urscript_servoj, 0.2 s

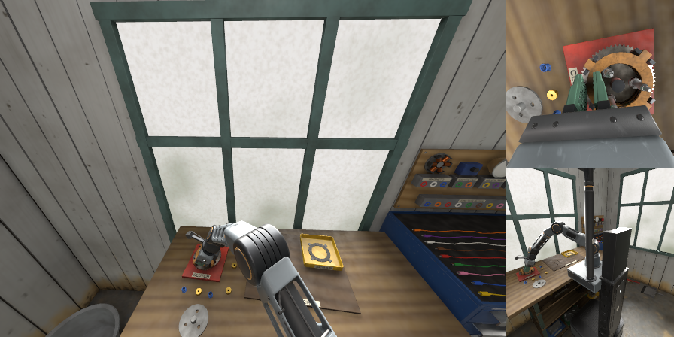R joints -37 53 81 44 33 97, 502 417 70, 5 50 -86, 100 -8 1, 14. Torso joints 574. Base. Camera 31 170 771, 89 3 -46, 4 -100 0
servoj([-0.6397, 0.9239, 1.4065, 0.7610, 0.5732, 1.6896])
rq_move(216)
set_torso([0.574])
set_base([0.000, 0.000, 0.0000])

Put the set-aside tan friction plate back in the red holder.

servoj([-0.6399, 0.9255, 1.4066, 0.7619, 0.5717, 1.6884])
rq_move(175)
set_base([0.000, 0.000, 0.0003])
